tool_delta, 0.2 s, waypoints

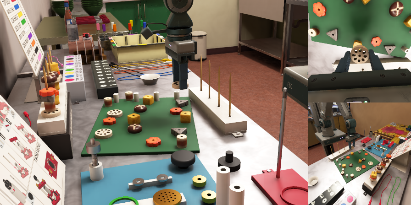R 57 296 946, 0 100 0, -26 0 97, 43. Base. Camera 422, -2 35 94, 100 5 0

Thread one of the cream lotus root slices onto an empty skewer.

R464471468500499501499 B500500500
